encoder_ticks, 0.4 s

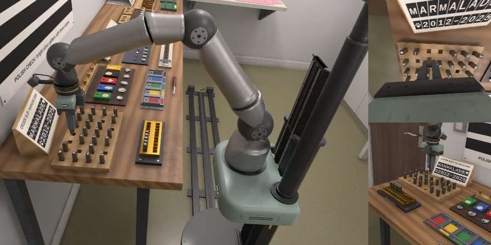R joints -3 33 1 80 -1 68 -3, 624 42 92, 0 0 -100, 14 -99 0, 11. Torso joints 418. Base. Camera 351 772 687, -8 -79 -60, -99 1 11
2013,2421,2064,2954,2041,2818,2010,11,418,0,0,2048

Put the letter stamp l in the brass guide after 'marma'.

2085,2282,2130,3156,2018,2755,1685,0,418,0,0,2048
